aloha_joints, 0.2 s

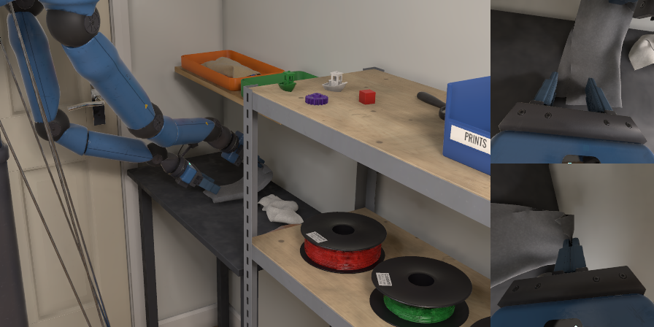R joints -29 32 44 -41 -35 144, 711 42 102, 78 1 -62, 62 0 78, 4. L joints -12 0 73 -6 -20 -173, 583 117 21, 80 -14 -59, -16 -99 0, 53. Torso joints 737. Base. Camera -367 -1725 899, 47 81 -36, 86 -50 0
[-0.209, 0.002, 1.280, -0.100, -0.340, -3.018, 0.57, -0.513, 0.559, 0.769, -0.716, -0.617, 2.521, 0.05, 0.737, 0.000, 0.000, 0.000]

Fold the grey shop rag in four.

[-0.203, 0.005, 1.275, -0.086, -0.338, -3.034, 0.53, -0.513, 0.559, 0.768, -0.717, -0.617, 2.523, 0.02, 0.737, 0.000, 0.000, 0.000]
